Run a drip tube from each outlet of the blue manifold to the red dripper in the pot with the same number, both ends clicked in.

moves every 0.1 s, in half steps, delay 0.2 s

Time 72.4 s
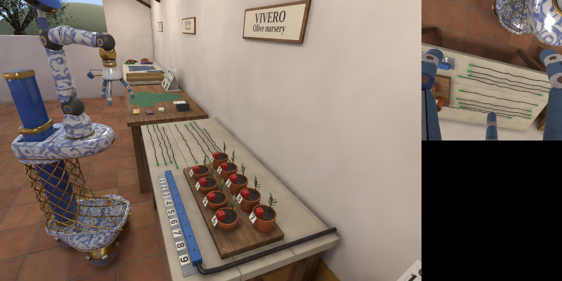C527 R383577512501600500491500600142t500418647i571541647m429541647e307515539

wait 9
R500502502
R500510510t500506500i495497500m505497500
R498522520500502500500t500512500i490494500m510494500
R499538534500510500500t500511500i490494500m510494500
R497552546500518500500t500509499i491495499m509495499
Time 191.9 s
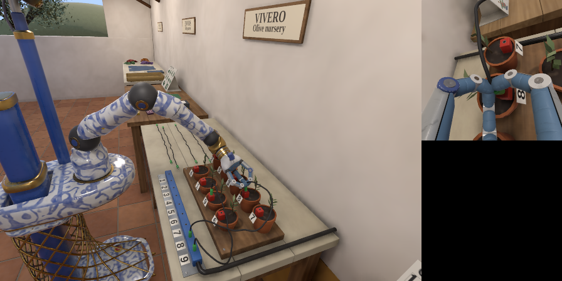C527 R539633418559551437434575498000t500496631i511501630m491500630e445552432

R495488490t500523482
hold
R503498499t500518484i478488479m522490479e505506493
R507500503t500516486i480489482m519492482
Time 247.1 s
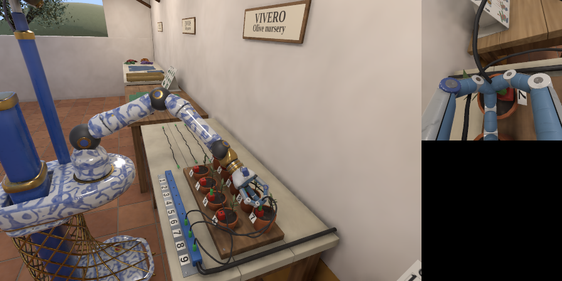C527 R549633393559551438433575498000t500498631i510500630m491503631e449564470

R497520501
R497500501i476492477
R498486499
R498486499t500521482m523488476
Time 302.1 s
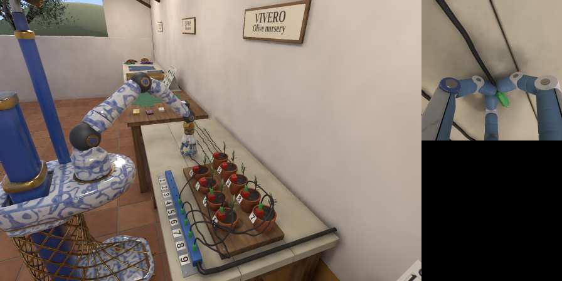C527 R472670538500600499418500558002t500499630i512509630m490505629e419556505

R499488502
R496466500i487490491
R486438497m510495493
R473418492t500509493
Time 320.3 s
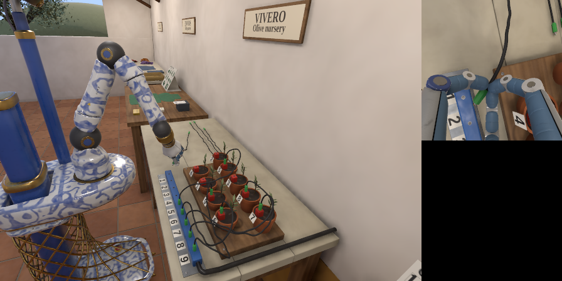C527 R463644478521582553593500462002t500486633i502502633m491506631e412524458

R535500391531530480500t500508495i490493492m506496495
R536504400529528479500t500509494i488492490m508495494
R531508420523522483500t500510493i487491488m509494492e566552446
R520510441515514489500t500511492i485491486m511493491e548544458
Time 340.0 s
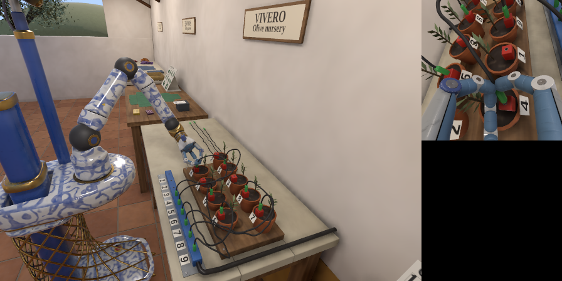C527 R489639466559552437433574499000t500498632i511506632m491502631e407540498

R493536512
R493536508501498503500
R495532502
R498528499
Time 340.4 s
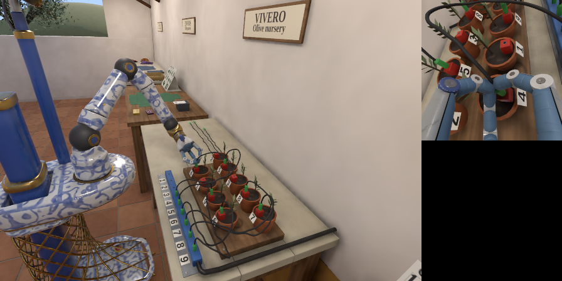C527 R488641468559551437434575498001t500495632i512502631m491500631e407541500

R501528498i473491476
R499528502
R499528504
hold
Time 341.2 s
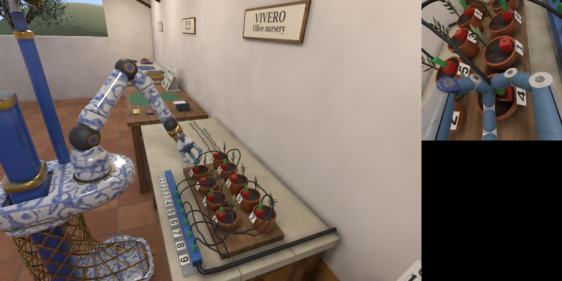C527 R488641468559552438433574499002t500495631i513500630m491500631e408541499

hold
hold
R499506504
R499488504
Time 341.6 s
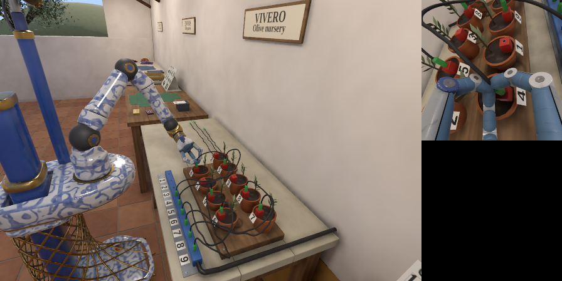C527 R488641468559552438433574499002t500495631i513500629m491500631e407541499

R497488501i474491477
hold
Rm524487474
Ri475487476
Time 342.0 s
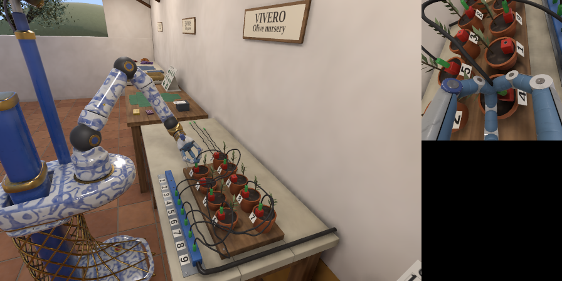C527 R488639468559552438433574499000t500500632i510504630m491504631e406539498

hold
hold
Rt500518483i476488479m522488477
R497498501t500516485i479489482m520489480
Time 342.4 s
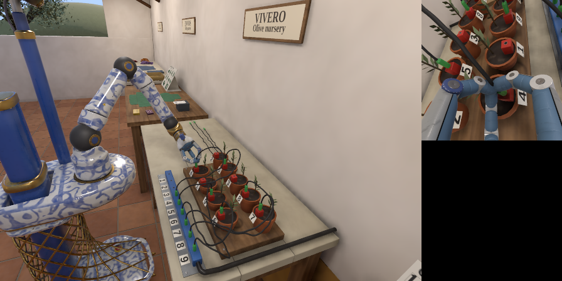C527 R488639468559552438433574498000t500500632i510504630m491504632e406539498

Rt500514488i481491486m517491484
R497498501t500512490i484493489m514493487
Rt500510492i487494491m511494490
Rt500507494i490496494m509496493
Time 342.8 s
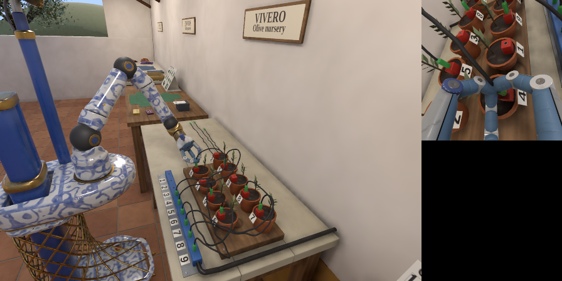C527 R488639468559552438433574498000t500500632i510504631m491504632e406539498

Rt500505496i493498497m505498496
Rt500503497i495499498m504499498
hold
hold
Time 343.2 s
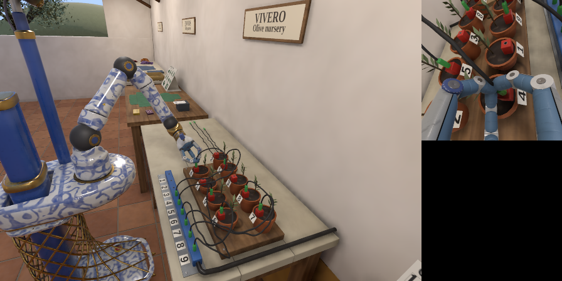C527 R488639469559552438433574498000t500500633i512504632m490505632e406539498

hold
hold
R500506500
R498510499m504499497
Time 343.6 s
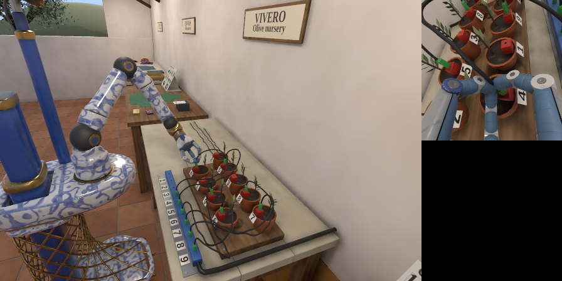C527 R488639469559552438433574498000t500500633i512504632m490505632e406539498

R497506501500500500500t500498498i497502499m501501498
R497500501t500487500i503505500m495504499
R499496502t500480501i507507501m491507501
R497494503t500481501i507508501
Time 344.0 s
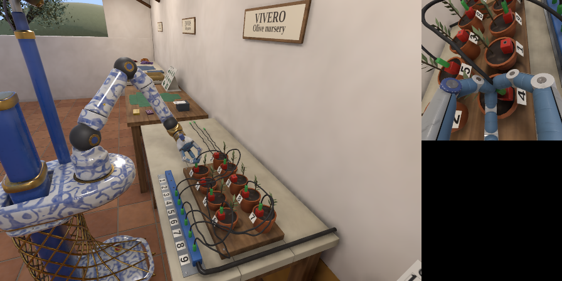C527 R488640469559552438433574498004t500497633i513503632m489505632e406540498

R488488510t500490499i507508501
R478478519i506507500
R477466521i501502500
R482454519503500503500i499499500
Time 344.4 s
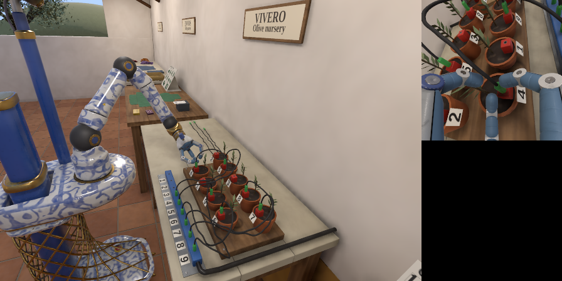C527 R486637470559552438433574498030t500477633i520512633m481511633e404537497

R490446509521502523500
R498444499543502544500
R504444491556502556500
R505446493560502557500
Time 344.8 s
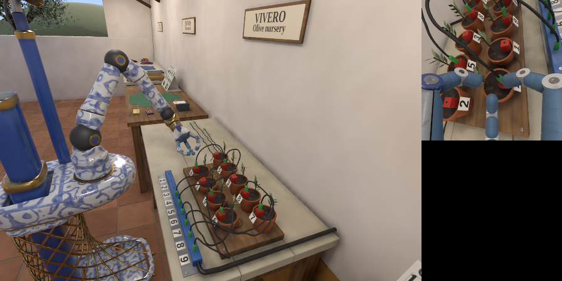C527 R482626474548570448422561510030t500477633i520512633m481512633e401525480

R506452500549500544500
R506464500532498527500
R504482501516500515500
R502494501
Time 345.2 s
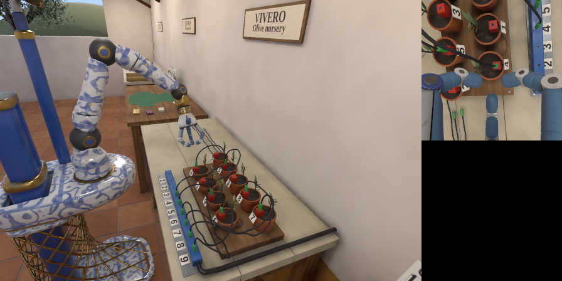C527 R482617474523594475408529525030t500477633i520512633m481512633e401520463

hold
hold
R501500498
hold
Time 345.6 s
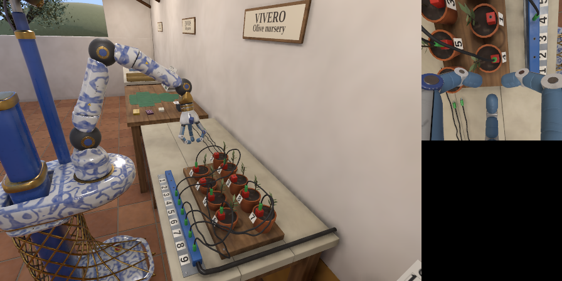C527 R482615474519596479407524526030t500477633i520512633m481512633e402520462

B502504500
B507514500
B514527501
B520537501
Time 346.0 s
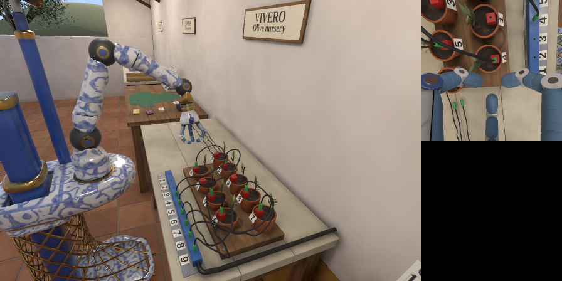C527 R483615475519596479407524526030t500477633i520512633m481512633e402520465

B524545500
B526550500
B526552501
B526550501
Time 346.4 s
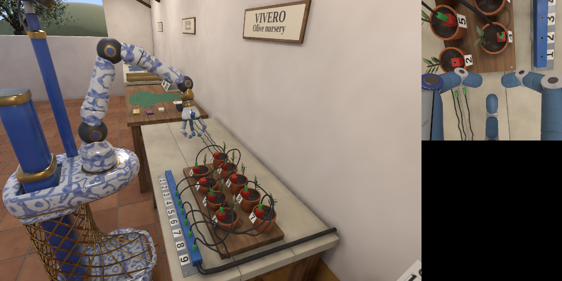C527 R483615495519596479407524526030t500477633i520512633m481512633e402520487

B524546501
B520539500
B514529500
B508516500
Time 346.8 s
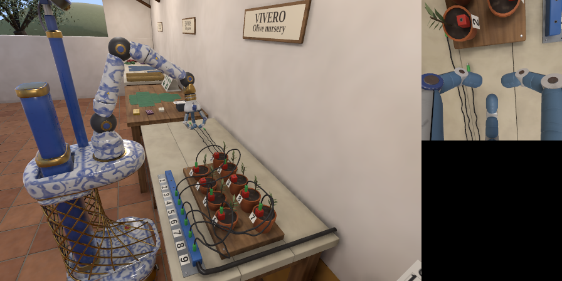C527 R483615520519596479407524526030t500477633i520512633m481512633e402520510

hold
hold
hold
hold
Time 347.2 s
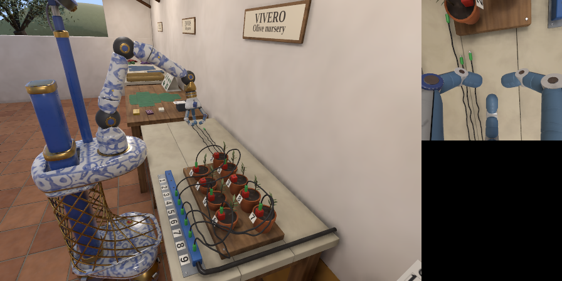C527 R483615527519596479407524526030t500477633i520512633m481512633e402520515

R512510502500502500500
R527522502503508503500
R539530504511534511500
R545534505518560515500
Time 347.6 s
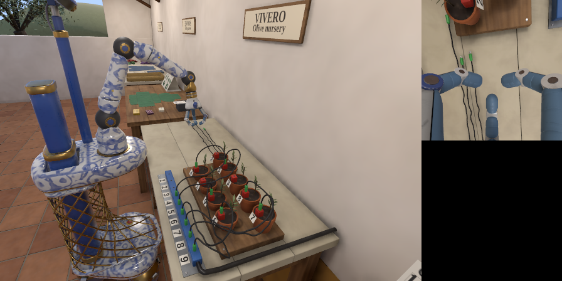C527 R484617527519596479407524527030t500477633i520512633m481512633e405522517

R542532501519576512500
R536528501521582508500
R532524501521582502500
R532526501519584496500
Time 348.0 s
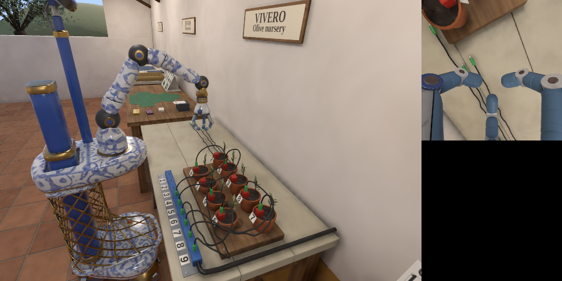C527 R493624528501599488429509570030t500477633i520512633m481512633e421531520

R530526501511586494500
R529526503505586493500
R530526505501586496500e521528529
R528528504499586497500
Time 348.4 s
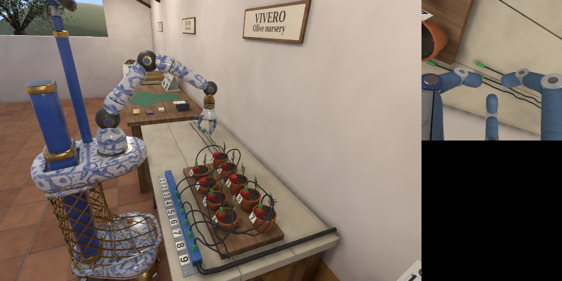C527 R500630528499600499487500599030t500477633i520512633m481512633e427536522

R528530504499586497500
R529530503501586498500
R527532502500586500500
R526534504498582499500
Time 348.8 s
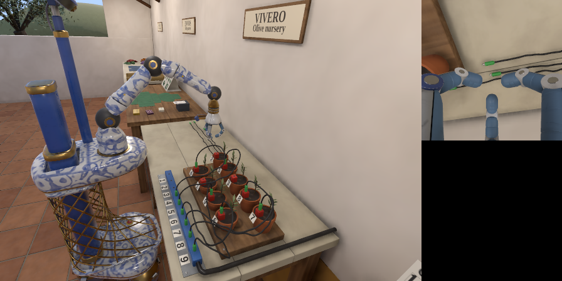C527 R506636529500600500551500586030t500477633i520512633m481512633e432544529

R526546504499570497500
R526556504501554498500
R519550501501530498500
R509536499
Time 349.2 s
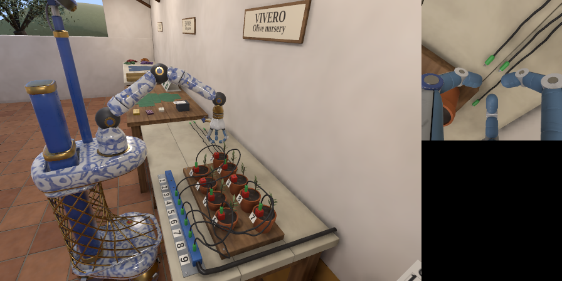C527 R513646530499600500590501543030t500477633i520512633m481512633e439554533

R502518501e503512508
R500506500
hold
hold
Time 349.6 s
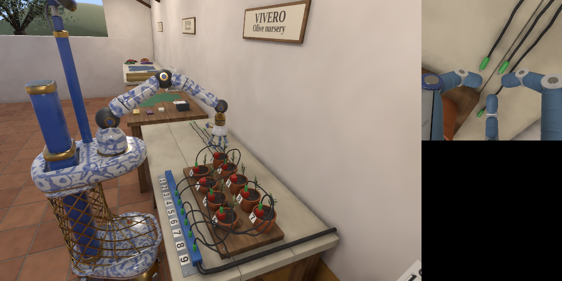C527 R515652530500600500593500536030t500477633i520512633m481512633e440557534

R495516502
R490534505
R489546506
R488552504
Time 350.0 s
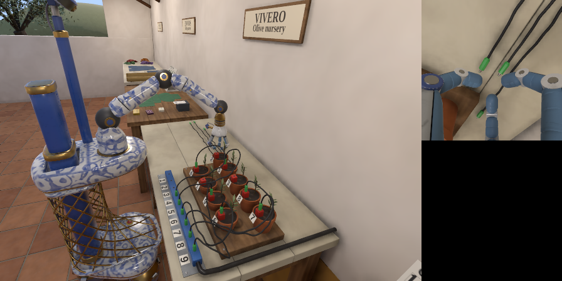C527 R514655530500600500593500536030t500477633i520512633m481512633e441558535

R490548503
R495542502
R497534501
R500526500
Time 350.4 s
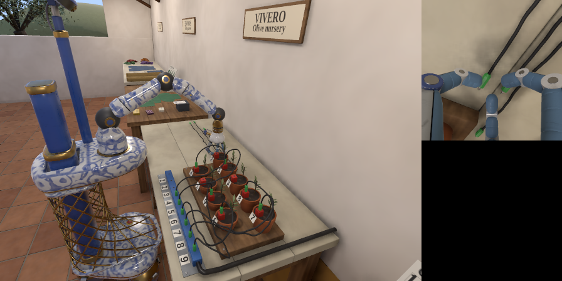C527 R512666531500600500593500536030t500477633i520512633m481512633e442562536

R500514500
hold
Rt500505500i496498500m504498500
Ri496498501
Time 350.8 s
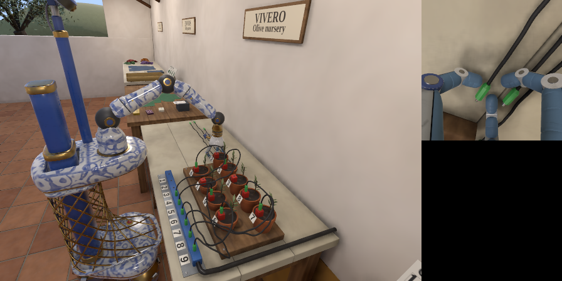C527 R512670532500600500593500536030t500477632i520511632m481511632e443564536

hold
Rt500503501i497498501m503498501
Rt500503501i497498501m503498501
Ri497498501m504498501
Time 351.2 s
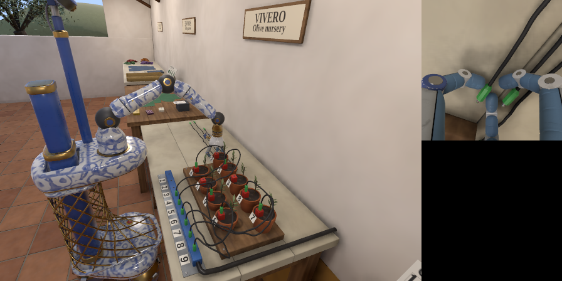C527 R512670532500600500593500536021t500482632i516509632m484509632e443564536

Rt500498501i496498501m499500501
Rt500497500i496498500
Ri496498500m498501500
Ri496498501
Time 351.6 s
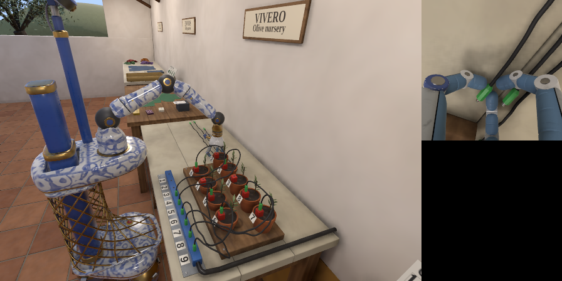C527 R512670532500600500593499536016t500483632i512507632m486508632e443564536

R499506497i497498501
Ri497498501
Ri497498501
Ri497498501
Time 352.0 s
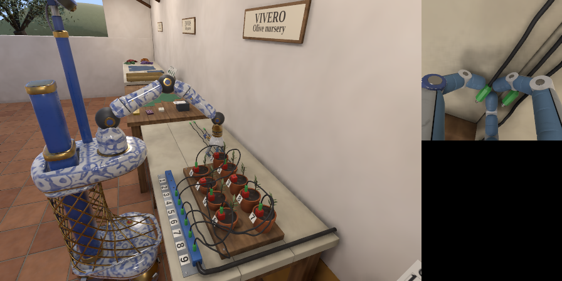C527 R512670532500600500593499536014t500482631i508505631m485508631e443564536

Ri497498501
Ri497498501
Ri497498501
Ri497498501
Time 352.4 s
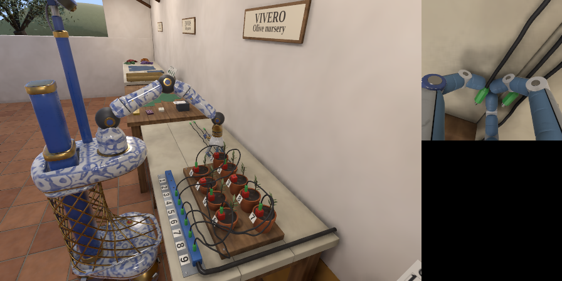C527 R512670532500600500593500536011t500482631i504502631m485508631e443564536

Rt500502500i499499499m502499500
Rt500507498i494496495m508496496
Rt500511494i489493489m513492491
Rt500511494i487492488m513492490
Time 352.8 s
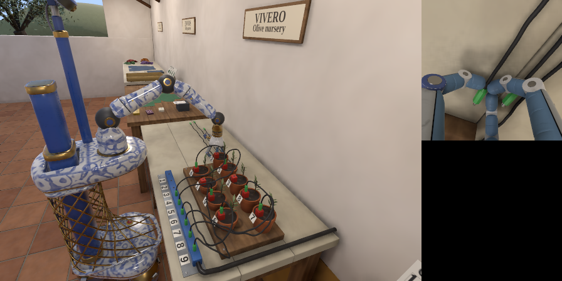C527 R512670532500600500593500536008t500482631i502501631m486508631e443564536

Rt500511494i486492488m511494492
hold
hold
R500486500t500511494
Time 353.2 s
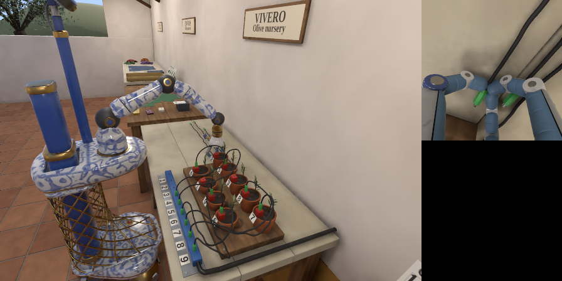C527 R512670531500600500593500536003t500485631i502501630m491506629e443564536

R500466500m510493492
R497438497t500510495i487492490m509494494
R487420491500502500500t500506497i491494494m505496497
R462428477500508500500t500506497i492494494m504497497e458440499
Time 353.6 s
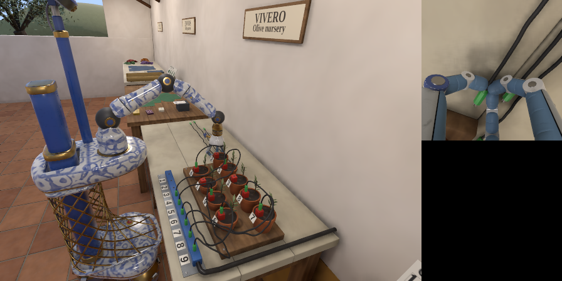C527 R511665531500600500593500536003t500486631i502502631m491506630e441559535

R436448460500516500500t500508496i490493492m506496495
R413468447499528502500t500509495i488492490m508495494
R398482437503540503500t500510494i487492489m509494493
R392488430514550503500t500511493i485491487m511493491
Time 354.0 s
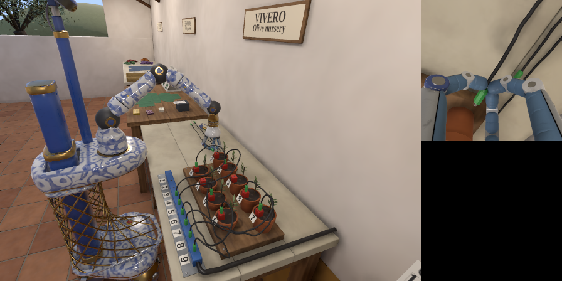C527 R501651525501600500596499527003t500485632i502502632m491506631e430544533

R390490430525554501500t500513492i484490485m512492490
R393492427537554499500e458438413
R400492425545554496500e463450400
R413492419544552491500e470464399
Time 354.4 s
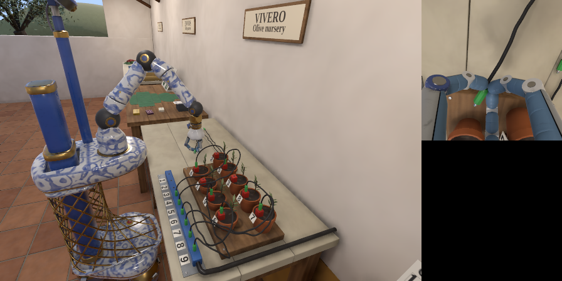C527 R477649511503599515599498490002t500486632i502502632m491506631e419529518

R427490412544548487500m513492490e482480407
R439488402539546483500t500511493i485490487m511493491
R452484391536548479500t500510494i486491489m509494493
R479484389535550475500t500509495i488492490m508495494
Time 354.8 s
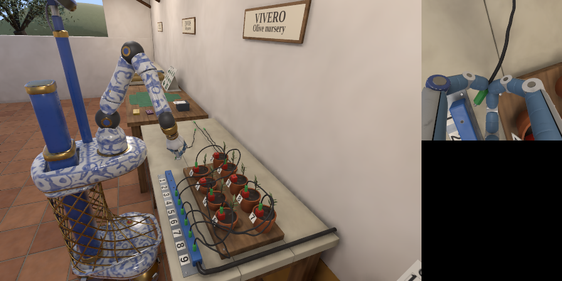C527 R459647493523588542588499452002t500486632i502502632m491506631e414524497

R511490388533550470500t500510494i486491489m509494493
R539502393530548467500t500512493i485490487m511493491
R553512401526542465500t500513491i484490484m512492489
R554518416518528475500i483489484m513491489
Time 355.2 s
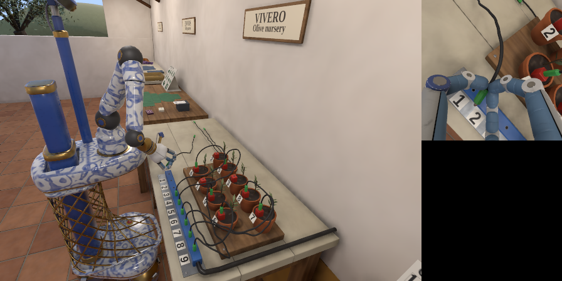C527 R458643468558567547564499423003t500486633i502502633m491506631e423532476

R545518434509514488500t500513491
R531516454
R520514471
R509508487t500512492i485490486m511493490e512514496
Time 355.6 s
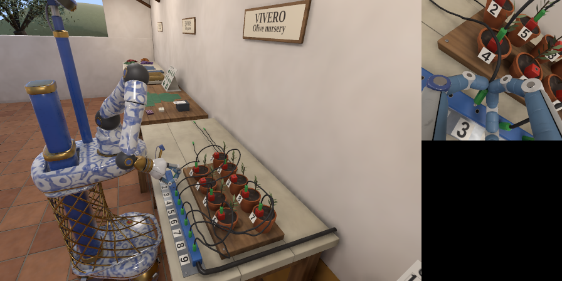C527 R469646451575552542549500413002t500486633i502502633m491506632e429544464

R503502497t500508495i489493491m507495494
Rt500507496i491494493m505496496
hold
hold
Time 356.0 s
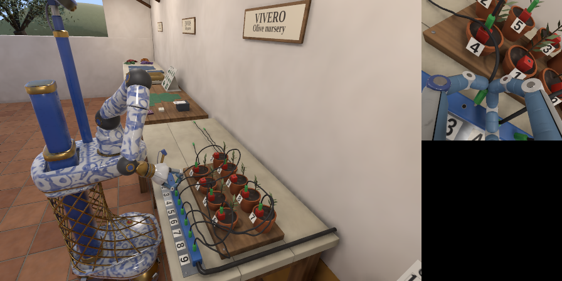C527 R470647448575552542549500413002t500486633i502502633m491506632e431545463

R493508508
R484516513t500510493i487492488m509494492
R488518510t500512492i485490486m511493491
R493520506
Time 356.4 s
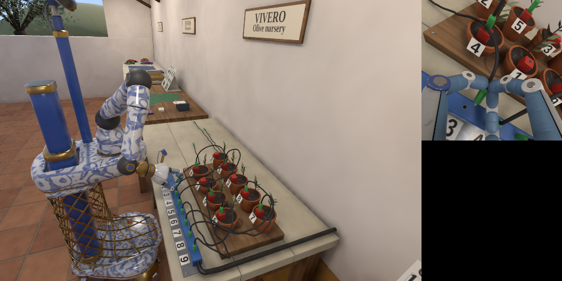C527 R469649449575552542549500413003t500486634i502502634m491506632e431546463

R497520501
R501520498
R499516497
R495510496m512492491
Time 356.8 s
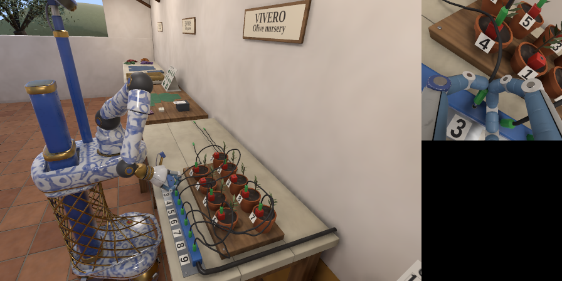C527 R468653450575552542549500413002t500486633i502502634m491506632e433550461

R490506494t500514490i482489483m514491488
R484504492t500516488i480488479m516489485
R481504488t500518486i478486475m519488481
R480506486t500520484i476485472m521487478
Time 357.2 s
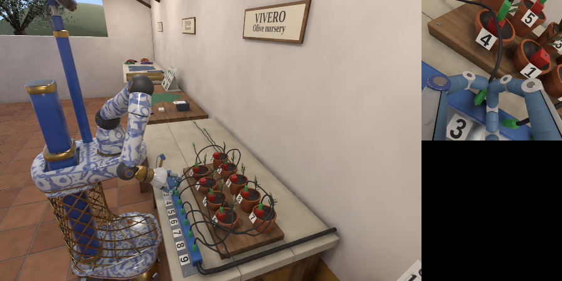C527 R468654449575551542549500413002t500486633i502502634m492506632e433550460

R478510485t500522482i474484468m523486475
R479516488t500522482i473484467m523485474
R485524490
R490528492
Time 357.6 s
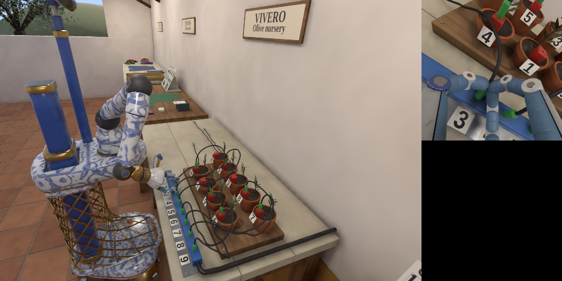C527 R465653448575551542549500413001t500487633i502502633m492506632e432551458

R493524495i474485469
R494524500
R497524501
R502524501497500501500
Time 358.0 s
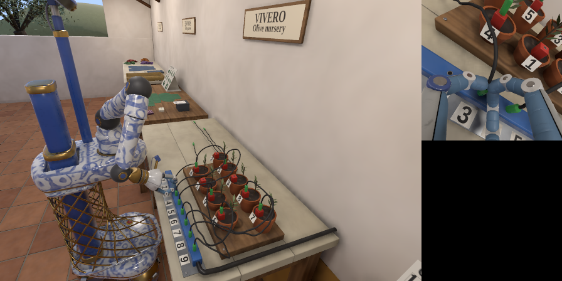C527 R464654447575550542549500413000t500487633i502501632m494506631e432552457

R501524498
R498524495
hold
hold
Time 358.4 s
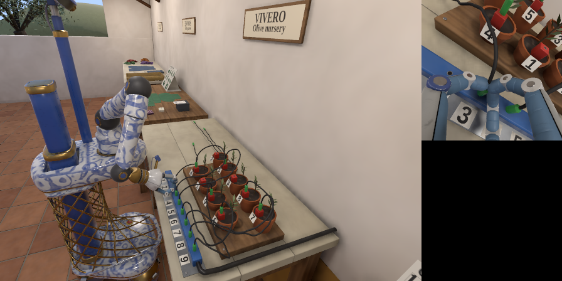C527 R464654447575550542549500413000t500487632i502501631m494506631e432552457

hold
hold
hold
R497506497
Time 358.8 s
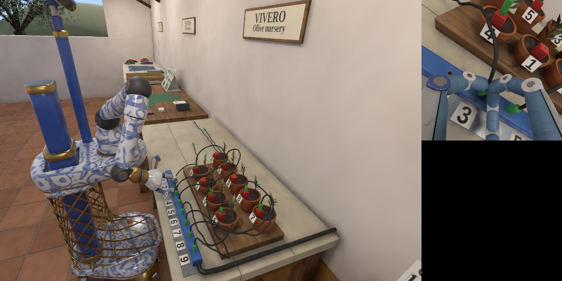C527 R464654447575550542549500413000t500487632i502501631m494506631e432552457

R497490497
R499488497
Rt500523481
Rt500521483i475486473m520487478
